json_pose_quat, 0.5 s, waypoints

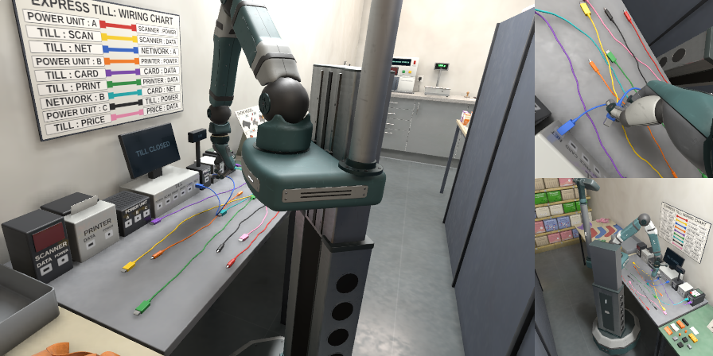R 191 -375 910, 52 -21 -83, -73 40 -56, 0, tips 50 54 111, 20 46 119, 5 37 70. Base. Camera 291 746 1343, -24 -90 -36, -97 24 5
{"arm": {"position": [0.191, -0.375, 0.910], "rotation": [0.176, -0.496, 0.817, -0.235], "gripper": 0.000, "thumb": [0.050, 0.054, 0.111], "index": [0.020, 0.046, 0.119], "middle": [0.005, 0.037, 0.070]}, "base": [0.000, 0.000, 0.000]}

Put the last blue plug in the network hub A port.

{"arm": {"position": [0.145, -0.468, 0.898], "rotation": [0.145, -0.400, 0.871, -0.247], "thumb": [0.045, 0.055, 0.112], "index": [0.020, 0.045, 0.119], "middle": [0.006, 0.037, 0.071]}, "base": [0.000, 0.000, 0.001]}
